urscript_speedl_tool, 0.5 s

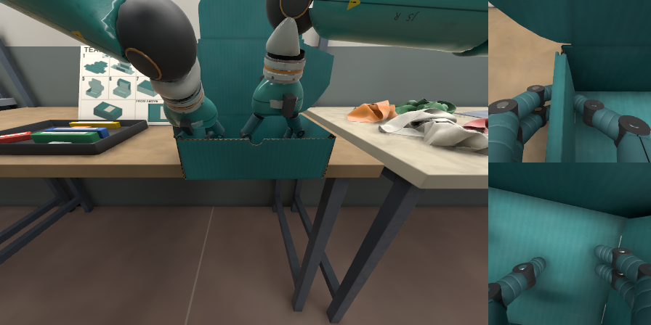R 55 142 333, -3 96 29, 96 -5 27, 54, tips 0 -35 145, 12 35 147, -12 36 147. L -99 133 373, -6 70 71, 100 8 0, 8, tips 0 10 143, 12 -15 145, -12 -14 145. Base. Head 0 28. Camera 964, 0 47 88, 100 0 0

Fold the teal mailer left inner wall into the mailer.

speedl(in_tool([0.000, 0.000, 0.000, 0.00, 0.00, 0.00]), a=5) # right
rq_move(121) # right
set_thumb([0.000, 0.000, 0.000]) # right
set_index([0.000, 0.000, 0.000]) # right
set_middle([0.000, 0.000, 0.000]) # right
speedl(in_tool([0.007, -0.002, -0.007, -0.13, 0.01, -0.13]), a=5) # left
rq_move(255) # left
set_thumb([0.000, 0.000, 0.000]) # left
set_index([0.000, 0.000, 0.000]) # left
set_middle([0.000, 0.000, 0.000]) # left
set_base([0.000, 0.000, 0.000])
set_head([0.00, 0.00])
